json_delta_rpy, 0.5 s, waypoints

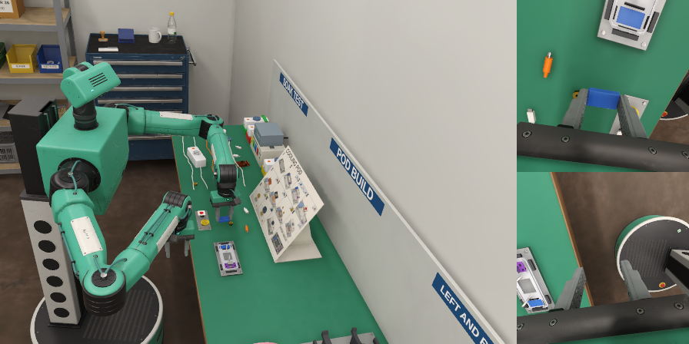R 403 -242 111, 0 0 -100, -97 -24 0, 50. L 545 17 73, -1 1 -100, -94 -33 0, 41. Base. Camera 587 -1340 1167, 5 84 -54, 100 1 10

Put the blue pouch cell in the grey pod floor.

{"right": {"position": {"x": 0.0, "y": -0.3, "z": 0.1}, "rotation": {"roll": 0.1, "pitch": 0.3, "yaw": -0.2}}, "left": {"position": {"x": 14.5, "y": -105.3, "z": -1.7}, "rotation": {"roll": -0.3, "pitch": -0.1, "yaw": -4.7}, "grip": 0.34}, "base": {"forward": 0.0, "left": 0.1, "turn_left": 0.0}}
